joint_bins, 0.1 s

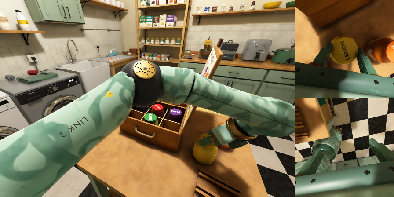R joints 18 127 12 125 164 -103 67, 350 -343 236, -5 0 -100, 0 -100 0, 110. L joints 124 -14 -114 67 132 -106 158, 553 -51 107, 31 34 -89, 74 -67 0, 59. Torso joints 231. Base. Head 25 30. Camera 197 38 449, 79 37 -50, 42 -91 0

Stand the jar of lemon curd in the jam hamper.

128 128 128 128 128 128 128 255 136 131 132 142 131 128 131 114 128 128 128 128 128 128
